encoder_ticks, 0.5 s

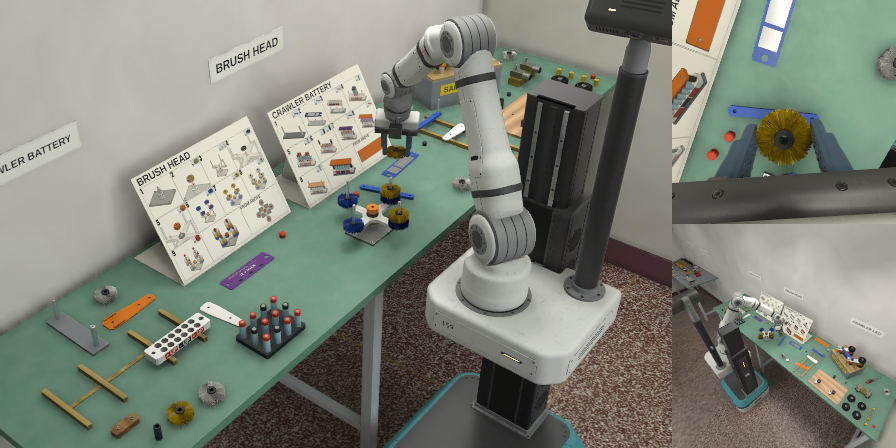R joints 118 25 107 -10 38 40, -214 -465 135, -17 -9 -98, -49 87 0, 51. Torso joints 416. Base. Camera 1353 613 1239, -63 -52 -58, -63 77 0
3390,2334,3271,1935,2483,2503,51,416,0,0,2048

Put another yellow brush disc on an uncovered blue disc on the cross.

3282,2274,3324,1941,2487,2468,47,416,0,0,2048
